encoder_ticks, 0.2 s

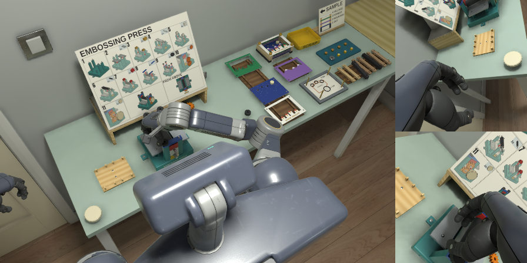R joints 37 67 -71 106 46 -86 41, 510 -98 143, 0 0 -100, 97 26 0, 31, tips 19 23 125, 23 69 126, 6 69 125, -10 41 66, -22 39 59. L joints 72 85 -71 78 112 -85 -53, 483 358 201, 0 0 -100, -50 87 0, 33, tips 15 -23 124, 24 -71 126, 6 -71 126, -10 -40 66, -22 -39 59. Torso joints 529. Base. Camera -151 131 1124, 50 -31 -81, -52 -85 0
2472,2809,1243,3253,2570,1067,2517,31,19,23,125,23,69,126,6,69,125,-10,41,66,-22,39,59,2870,3020,1236,2936,3317,1079,1445,33,15,-23,124,24,-71,126,6,-71,126,-10,-40,66,-22,-39,59,529,0,0,2048

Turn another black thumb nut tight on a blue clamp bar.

2509,2812,1244,3250,2586,1084,2486,26,15,28,124,23,69,126,6,69,125,-10,40,66,-21,39,59,2872,3021,1237,2939,3318,1079,1448,33,15,-23,124,25,-71,125,6,-71,126,-10,-40,66,-21,-39,59,528,0,0,2048
